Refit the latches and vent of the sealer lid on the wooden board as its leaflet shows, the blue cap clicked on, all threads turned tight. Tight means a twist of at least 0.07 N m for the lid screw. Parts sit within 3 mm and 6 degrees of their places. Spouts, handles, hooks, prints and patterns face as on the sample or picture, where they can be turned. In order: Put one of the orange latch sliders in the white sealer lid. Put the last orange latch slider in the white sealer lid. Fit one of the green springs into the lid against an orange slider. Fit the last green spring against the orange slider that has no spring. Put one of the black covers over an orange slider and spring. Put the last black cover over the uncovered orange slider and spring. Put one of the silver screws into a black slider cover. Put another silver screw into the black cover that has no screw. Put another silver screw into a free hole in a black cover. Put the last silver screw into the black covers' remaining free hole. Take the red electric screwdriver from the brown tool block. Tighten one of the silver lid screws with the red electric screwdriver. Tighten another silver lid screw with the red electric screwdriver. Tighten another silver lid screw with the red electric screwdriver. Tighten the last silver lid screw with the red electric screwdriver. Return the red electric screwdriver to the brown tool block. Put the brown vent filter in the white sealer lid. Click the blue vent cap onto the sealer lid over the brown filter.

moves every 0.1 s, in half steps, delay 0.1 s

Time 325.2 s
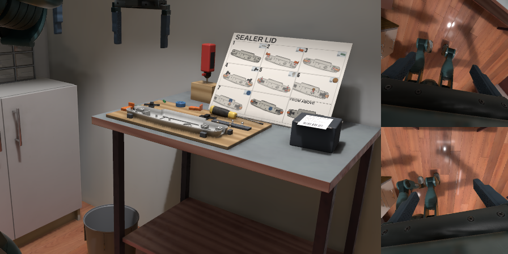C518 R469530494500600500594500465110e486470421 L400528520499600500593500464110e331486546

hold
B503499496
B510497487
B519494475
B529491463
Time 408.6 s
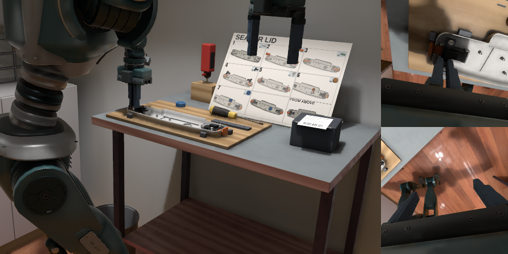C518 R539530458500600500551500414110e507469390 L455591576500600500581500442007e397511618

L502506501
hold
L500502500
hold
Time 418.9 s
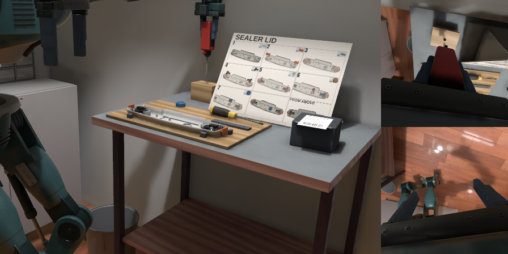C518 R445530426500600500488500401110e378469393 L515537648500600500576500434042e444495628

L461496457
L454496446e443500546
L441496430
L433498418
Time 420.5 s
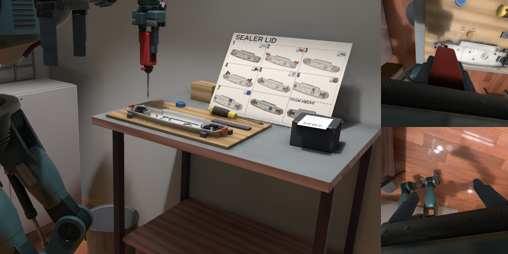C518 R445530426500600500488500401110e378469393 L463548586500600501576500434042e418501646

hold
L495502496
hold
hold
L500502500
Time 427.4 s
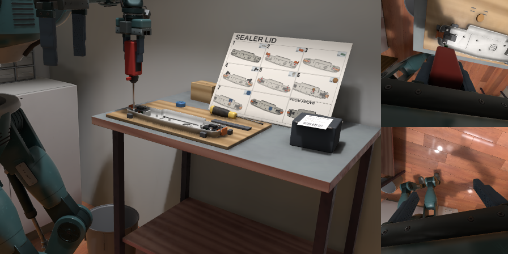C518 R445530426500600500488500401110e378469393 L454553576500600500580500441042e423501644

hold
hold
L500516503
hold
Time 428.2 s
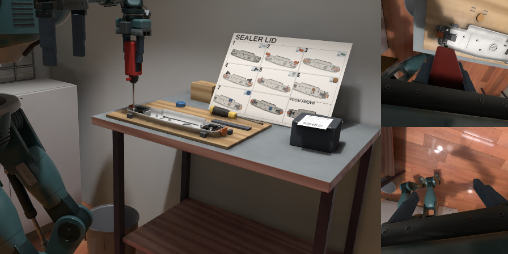C518 R445530426500600500488500401110e378469393 L454553576500600501580500440042e423502644

hold
hold
L500514503
hold
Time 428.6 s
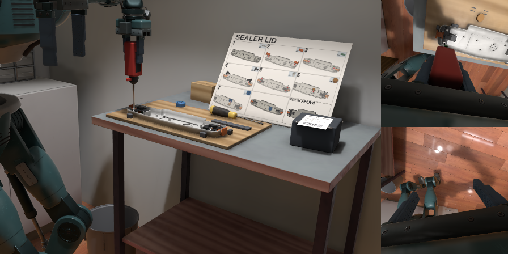C518 R445530426500600500488500401110e378469393 L454553576500600501580500440042e423502644

hold
hold
hold
L500514500
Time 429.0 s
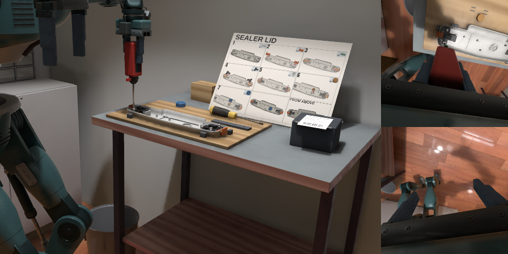C518 R445530426500600500488500401110e378469393 L454553576500600500580500440042e423502644

L500514500500502500500
hold
hold
hold
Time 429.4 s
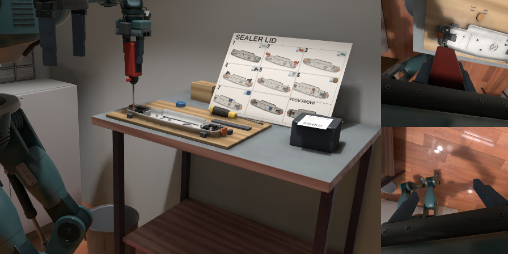C518 R445530426500600500488500401110e378469393 L454553576501600501579500439042e423502644

hold
hold
L502514501
hold
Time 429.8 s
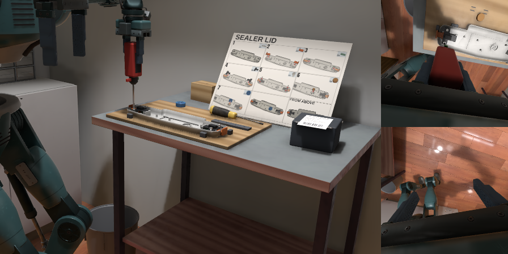C518 R445530426500600500488500401110e378469393 L454554576501600501579500439042e423502644

hold
L502500501500500500500
hold
hold
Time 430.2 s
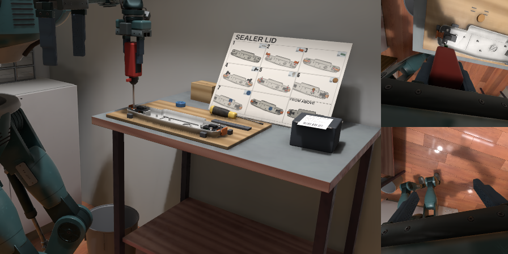C518 R445530426500600500488500401110e378469393 L454554576500600500581500441042e423502644

hold
hold
L500500500500492500500
L500498500500482500500
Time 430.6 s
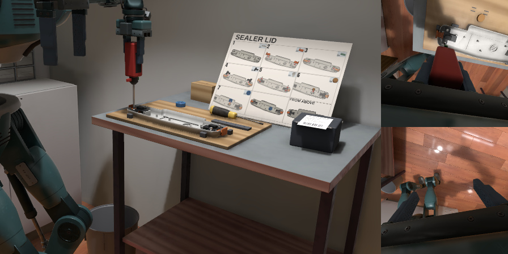C518 R445530426500600500488500401110e378469393 L454554576500600500582500443042e423502644

L500494500500484500500
L500488500
L500480500
L500476500
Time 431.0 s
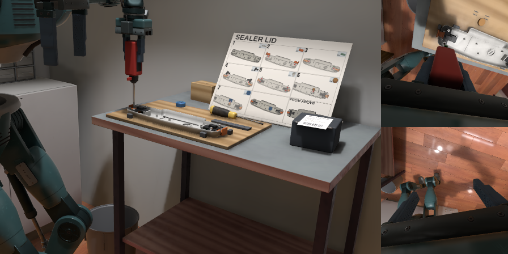C518 R445530426500600500488500401110e378469393 L454551576500600500586500448042e423501644

L500484500
hold
L498498499
hold
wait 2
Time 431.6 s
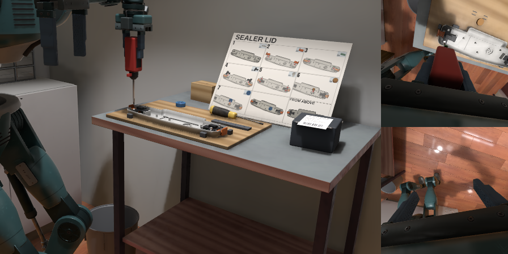C518 R445530426500600500488500401110e378469393 L454550576500600500586500448042e423501644

L519498490
L541498477
L564498465
L580498458
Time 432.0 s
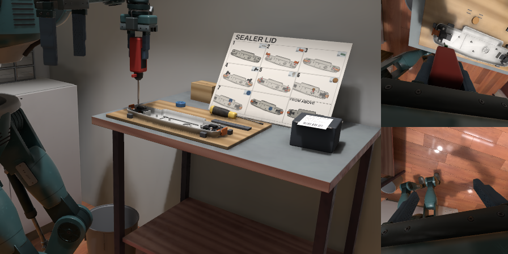C518 R445530426500600500488500401110e378469393 L462549571500600500586500448042e431500639

L588498451e570482444
L589496450
L591494451
L591496451
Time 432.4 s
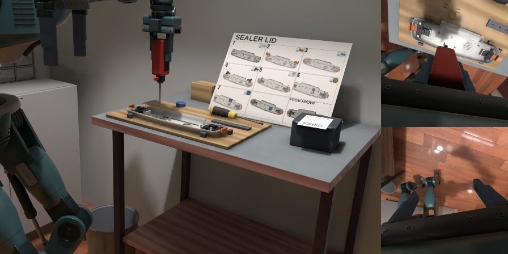C518 R445530426500600500488500401110e378469393 L482549561499600500586501448042e446497627

L591498451
L589498450
L589496450
L591496451
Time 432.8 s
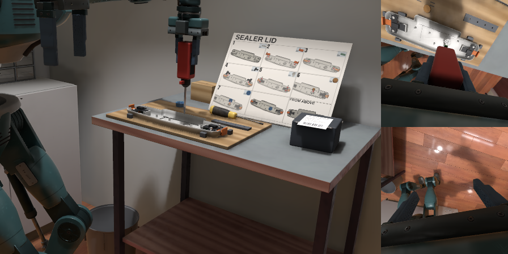C518 R445530426500600500488500401110e378469393 L501549550499600500586501448042e457497610

L591496451
L585498454
L568500463
L547502475
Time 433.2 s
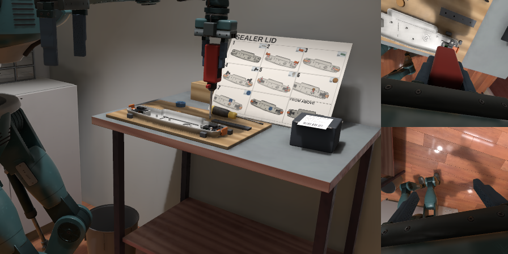C518 R445530426500600500488500401110e378469393 L519550540499600500586501448042e464498591

L526500488
hold
L500498500
hold
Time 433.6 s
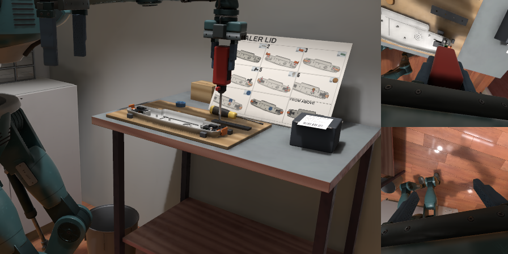C518 R445530426500600500488500401110e378469393 L522550538500600500586500448042e465498587

L500498500
L502502501
L502506501
L502510501
L500510500
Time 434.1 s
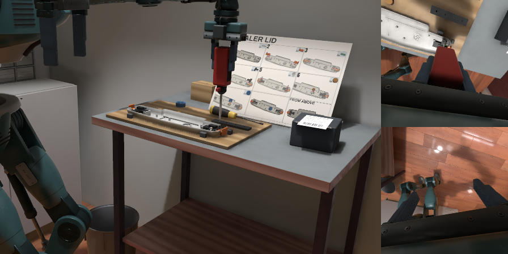C518 R445530426500600500488500401110e378469393 L522551538500600500586500448042e465499587

L499510502500502500500
L499508502
L500510500
L500512500
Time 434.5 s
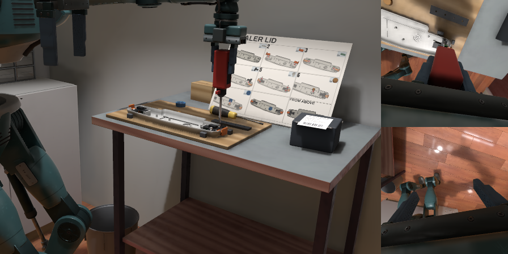C518 R445530426500600500488500401110e378469393 L522553538500600500585500448042e465500587

L500514500
hold
hold
hold
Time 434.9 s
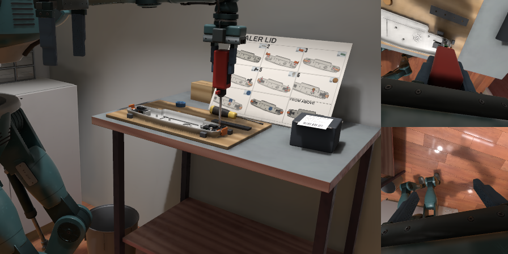C518 R445530426500600500488500401110e378469393 L522553538500600500585500448042e465500587

hold
hold
L500514500
L500514500500502500500
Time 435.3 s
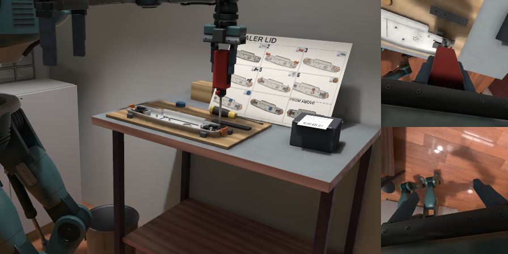C518 R445530426500600500488500401110e378469393 L522553538500600500585500448042e465500587

hold
L502514501
hold
hold
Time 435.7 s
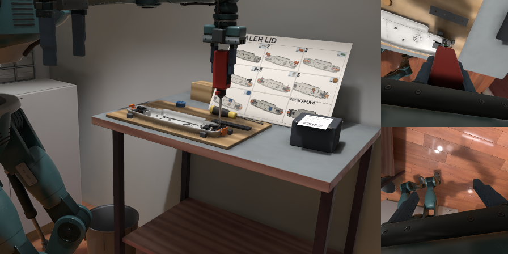C518 R445530426500600500488500401110e378469393 L522553538500600500585500447042e465500587

hold
L500514500
hold
L502514501
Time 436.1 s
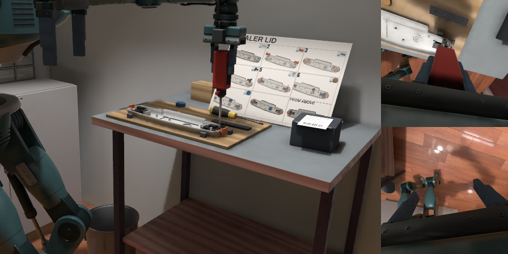C518 R445530426500600500488500401110e378469393 L522553538501600500585500447042e465500587

hold
hold
L501514498500502500500
hold
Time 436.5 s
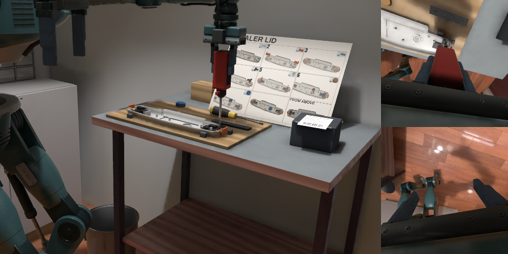C518 R445530426500600500488500401110e378469393 L522553538500600500585500447042e465500587

L502514501
L502516501
hold
hold
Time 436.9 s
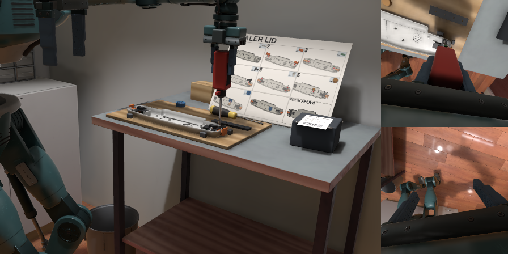C518 R445530426500600500488500401110e378469393 L522553538500600500584500446042e465500587

hold
hold
hold
hold
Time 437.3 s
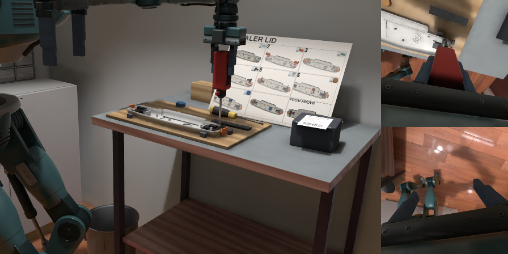C518 R445530426500600500488500401110e378469393 L522554538500600500584500446042e465500587

hold
L500516500500502500500
hold
hold
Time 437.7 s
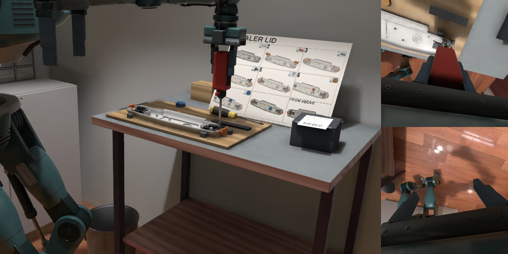C518 R445530426500600500488500401110e378469393 L522554538501600500584500446042e465500587

hold
L503500500500500500500
hold
hold
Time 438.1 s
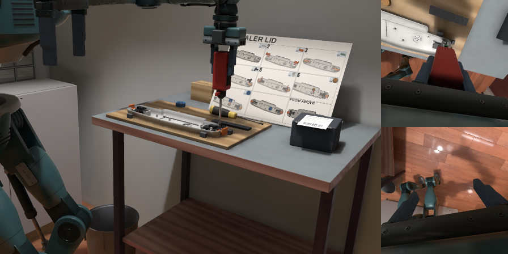C518 R445530426500600500488500401110e378469393 L522554538500600500585500447042e465500587

L500500500
hold
hold
L500510500
L500520500
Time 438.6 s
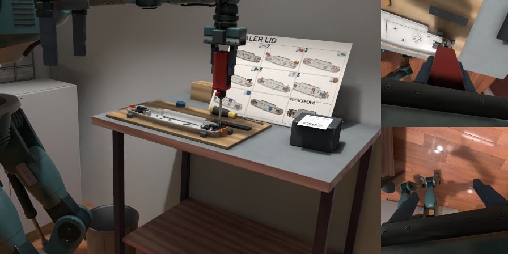C518 R445530426500600500488500401110e378469393 L522554538500600500584500446042e465500587

L500522500
hold
hold
L503500500500500500500
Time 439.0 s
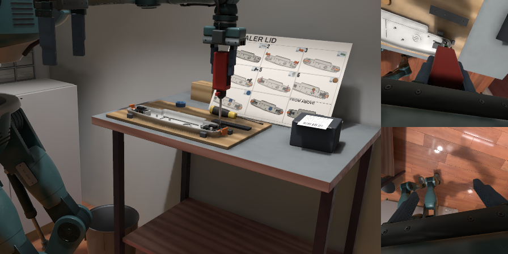C518 R445530426500600500488500401110e378469393 L522554538501600500585499448042e465500588

hold
hold
hold
hold
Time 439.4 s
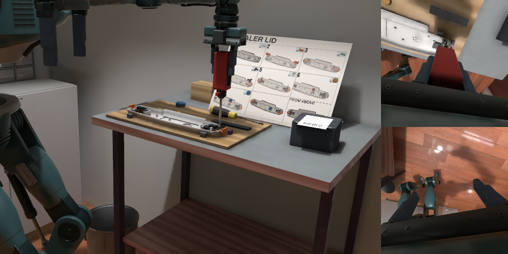C518 R445530426500600500488500401110e378469393 L522554538500600500585500448042e465500587

hold
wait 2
L500502500500490500500
L500500500500480500500
L500496500
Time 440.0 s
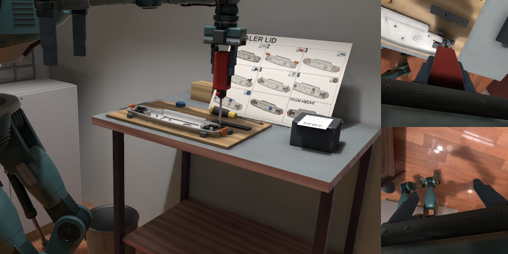C518 R445530426500600500488500401110e378469393 L522554538500600500589500454042e465500587

L500490500500496500500
L500480500
L500474500
L500480500
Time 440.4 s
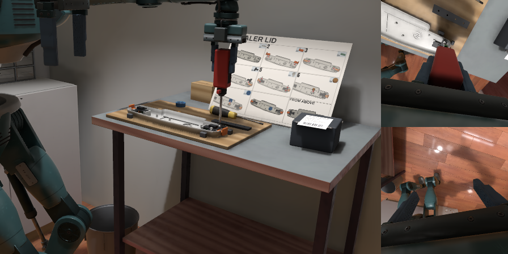C518 R445530426500600500488500401110e378469393 L522551538500600500590500456042e465499587

hold
hold
hold
L487496481
L473496464
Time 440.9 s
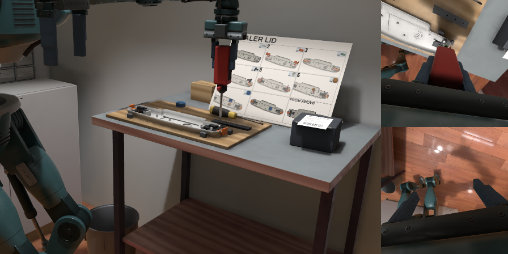C518 R445530426500600500488500401110e378469393 L522550538500600500590500456042e465498587

L468498457
L471502463
L482502477
hold
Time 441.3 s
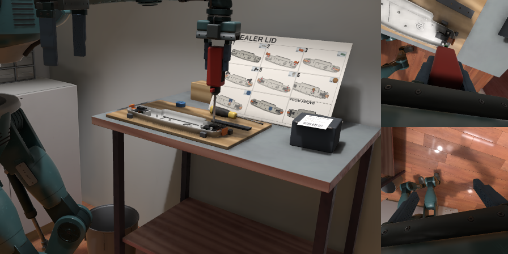C518 R445530426500600500488500401110e378469393 L516550530500600500590500455042e465498585

hold
hold
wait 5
L497502500
L497506500
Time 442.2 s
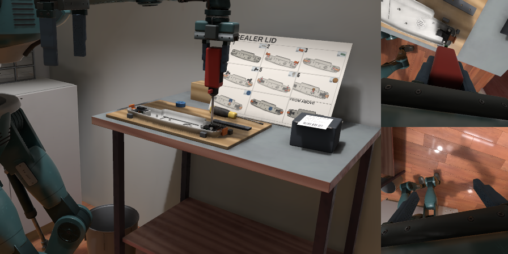C518 R445530426500600500488500401110e378469393 L516550530500600500590500456042e465498586

L498508499
L500508500
L500510500
L500510500
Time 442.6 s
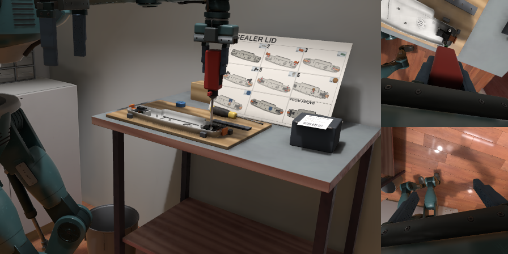C518 R445530426500600500488500401110e378469393 L516552530500600500590500456042e465500586

L498510499
L500512500
L500514500
hold
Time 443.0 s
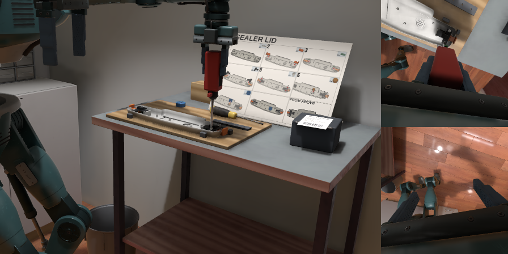C518 R445530426500600500488500401110e378469393 L516553530501600500590499456042e465500586

hold
hold
L500514500
hold
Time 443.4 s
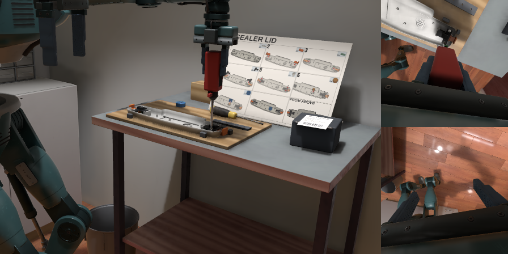C518 R445530426500600500488500401110e378469393 L516553530501600500590499456042e465500586

L500514500499502502500
hold
L500514500
hold
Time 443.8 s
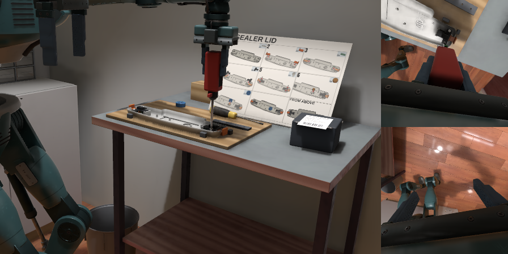C518 R445530426500600500488500401110e378469393 L516553530501600500589499455042e465500586

hold
hold
L500514500
L500514500500502500500
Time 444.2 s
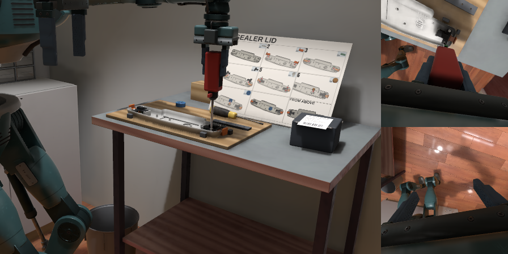C518 R445530426500600500488500401110e378469393 L516553530501600500589499455042e465500586

hold
L500514500
hold
L500514500
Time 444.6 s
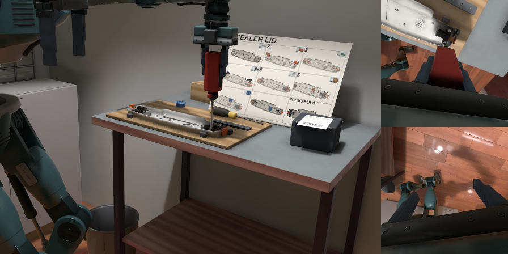C518 R445530426500600500488500401110e378469393 L515553530501600500589499454042e465500586

hold
L500514500
hold
L500514500
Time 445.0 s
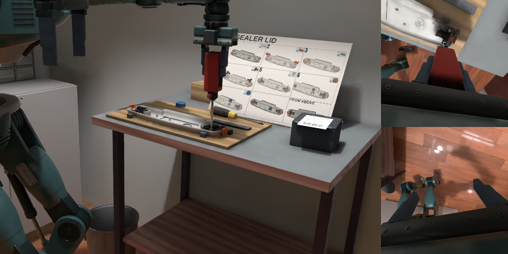C518 R445530426500600500488500401110e378469393 L515553530501600500589499454042e465500586

hold
L500514500
L500514500499502502500
hold
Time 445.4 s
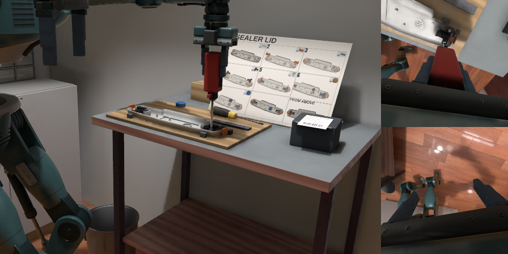C518 R445530426500600500488500401110e378469393 L515553530501600500589499454042e465500586

L500514500
hold
L500516500
hold
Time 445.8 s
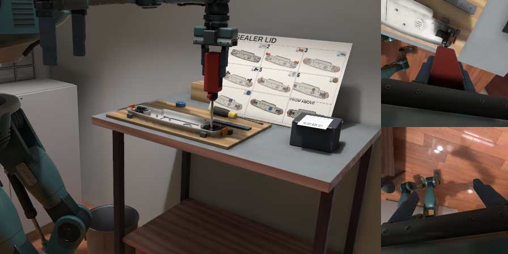C518 R445530426500600500488500401110e378469393 L515554530501600500589499454042e465500586

hold
hold
hold
L503500500500500500500
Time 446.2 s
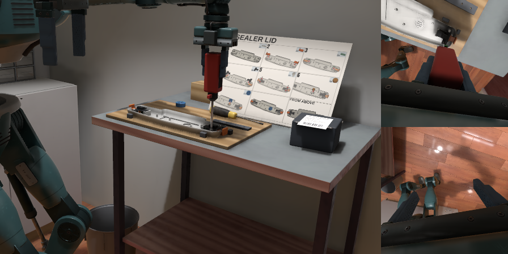C518 R445530426500600500488500401110e378469393 L515554530501600500589499454042e465500586

hold
L500500500
hold
hold
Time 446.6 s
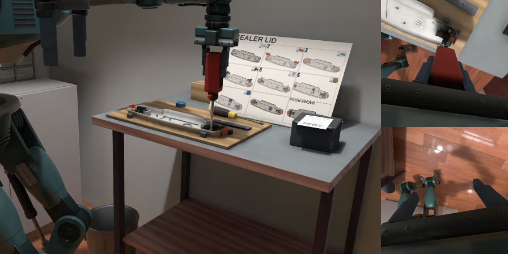C518 R445530426500600500488500401110e378469393 L516554530500600500590500456042e465500586

L500500500500494500500
L500500500500484500500
L500494500500486500500
L500488500
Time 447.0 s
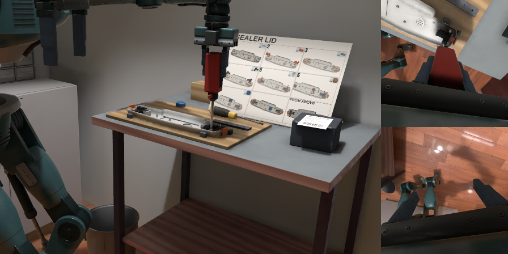C518 R445530426500600500488500401110e378469393 L516554530500600500593500462042e465500586

L500480500
L498474499
L500482500
L500492500
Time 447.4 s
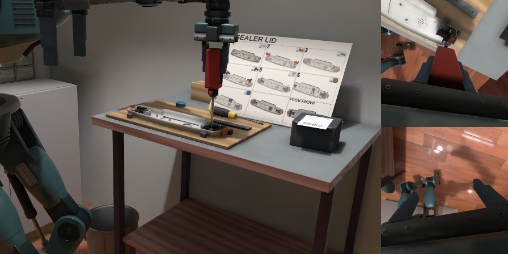C518 R445530426500600500488500401110e378469393 L516550530500600500593500463042e465498586

hold
hold
L499478502
L498456506
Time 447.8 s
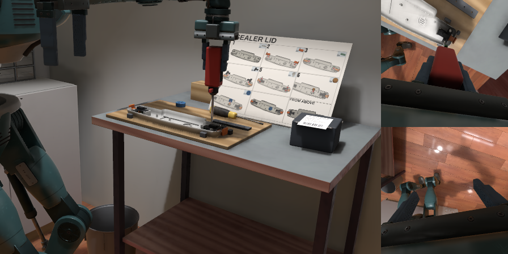C518 R445530426500600500488500401110e378469393 L516548530500600500593500463042e465497586

L492450535500504500500
L486458567500508500500
L484466591500510500500
L480474598500508500500
